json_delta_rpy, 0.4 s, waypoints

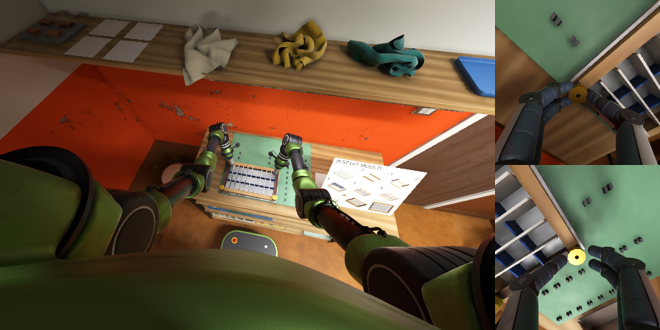R 560 -96 893, 9 -4 -99, 89 -44 10, 31, tips 0 -24 146, 12 24 147, -12 24 147. L 567 213 884, 2 0 -100, -76 -65 -1, 17, tips 0 20 144, 12 -15 147, -12 -13 146. Base. Camera 99 13 1789, 45 8 -89, 18 -98 0

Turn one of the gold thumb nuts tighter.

{"right": {"position": {"x": -1.3, "y": -1.7, "z": 1.1}, "rotation": {"roll": 0.0, "pitch": 0.9, "yaw": 65.3}, "thumb": {"thumb_x": 0.0, "thumb_y": -0.7, "thumb_z": 0.0}, "index": {"index_x": 0.0, "index_y": 0.2, "index_z": 0.2}, "middle": {"middle_x": 0.0, "middle_y": 0.2, "middle_z": 0.1}}, "left": {"position": {"x": -1.0, "y": 0.5, "z": 1.6}, "rotation": {"roll": 0.0, "pitch": 0.9, "yaw": -65.2}, "grip": 0.01, "thumb": {"thumb_x": 0.0, "thumb_y": -12.0, "thumb_z": -4.0}, "index": {"index_x": 0.0, "index_y": 14.0, "index_z": -5.5}, "middle": {"middle_x": 0.0, "middle_y": 10.4, "middle_z": -4.1}}}
